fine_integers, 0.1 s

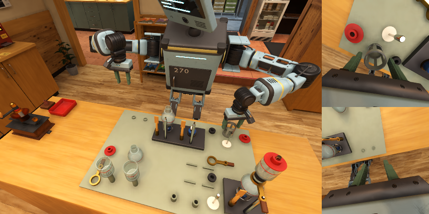R 373 -326 290, 1 0 -100, 0 -100 0, 47. L 373 275 83, 1 -1 -100, 31 -95 1, 75. Base. Camera 1006 38 750, -71 -18 -68, -24 97 -1
37324,-32558,28974,-31375,-33,-115,4662,37312,27470,8309,30948,4840,68,7485,0,0,0

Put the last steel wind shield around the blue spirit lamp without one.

37330,-32567,28967,-31374,-31,-113,4662,37298,27472,8013,30948,4846,70,7485,-3,3,2
